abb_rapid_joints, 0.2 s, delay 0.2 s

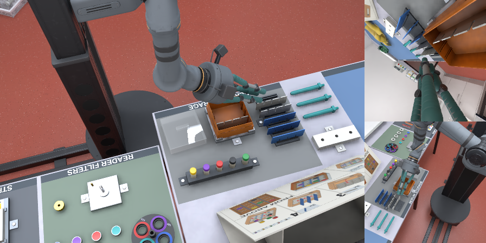R joints 20 78 68 110 -83 -63 109, 397 -371 83, 80 1 -60, -60 -1 -80, 14. Torso joints 776. Camera 88 -939 924, 8 54 -84, 97 -24 -6
MoveAbsJ [20.1,78.4,67.6,110.4,-83.5,-63.0,109.2], vmax, fine, tool0;
g_MoveTo 14.2;
Set_torso [776.3];

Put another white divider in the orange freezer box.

MoveAbsJ [18.1,74.9,72.3,106.3,-77.9,-62.4,108.8], vmax, fine, tool0;
